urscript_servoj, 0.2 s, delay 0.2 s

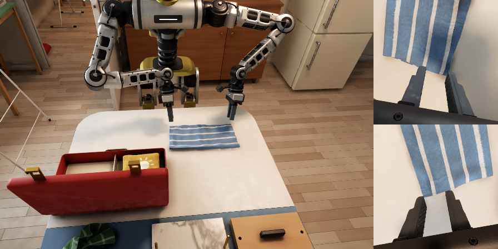R joints 54 19 -104 121 25 -89 21, 294 -4 59, 39 9 -92, 92 -8 38, 30. L joints 65 81 -115 132 25 -44 -12, 305 281 59, 38 -12 -91, -92 -1 -39, 30. Torso joints 474. Base. Camera 1170 -54 841, -72 10 -68, 11 99 3
servoj([0.9499, 0.3402, -1.8073, 2.1094, 0.4304, -1.5519, 0.3619]) # right
rq_move(185) # right
servoj([1.1329, 1.4119, -2.0025, 2.2955, 0.4343, -0.7679, -0.2025]) # left
rq_move(185) # left
set_torso([0.474])
set_base([0.000, 0.000, 0.0000])

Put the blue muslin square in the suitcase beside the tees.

servoj([0.9956, 0.3555, -1.7497, 2.1312, 0.5759, -1.5404, 0.3243]) # right
servoj([1.2193, 1.4244, -1.9797, 2.3093, 0.6953, -0.8281, -0.3747]) # left
set_base([0.000, 0.000, -0.0001])
